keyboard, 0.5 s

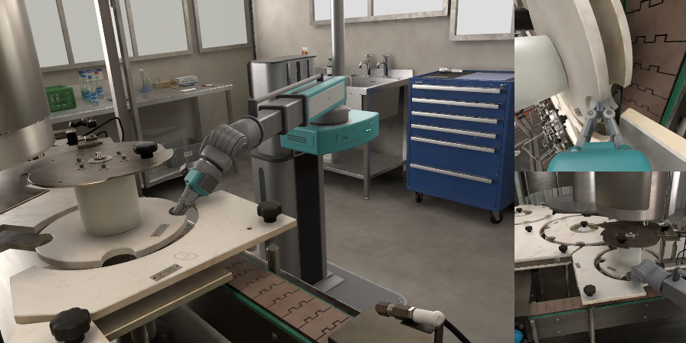R -207 381 900, -61 64 -47, 52 76 38, 0. Camera 371, -3 32 95, 100 8 0

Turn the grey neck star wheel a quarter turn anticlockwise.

> a23 r1 w25 q3
